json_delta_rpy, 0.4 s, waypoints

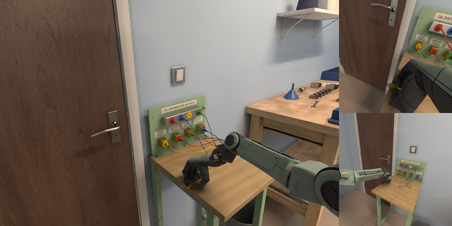R 402 357 -2, -28 24 -93, 66 76 0, 1, tips 22 40 129, 24 69 131, 8 53 89, -13 48 80. Base. Camera -248 296 546, 92 20 -33, 20 -98 -4

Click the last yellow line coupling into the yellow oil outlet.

{"arm": {"position": {"x": -0.8, "y": 0.7, "z": -1.2}, "grip": 0.00, "thumb": {"thumb_x": 2.1, "thumb_y": 9.1, "thumb_z": -4.8}, "index": {"index_x": 2.2, "index_y": -9.1, "index_z": -4.8}, "middle": {"middle_x": 0.0, "middle_y": 0.0, "middle_z": -4.0}, "ring": {"ring_x": 0.0, "ring_y": 0.0, "ring_z": -4.0}}, "base": {"forward": -0.1, "left": 0.0, "turn_left": 0.0}}
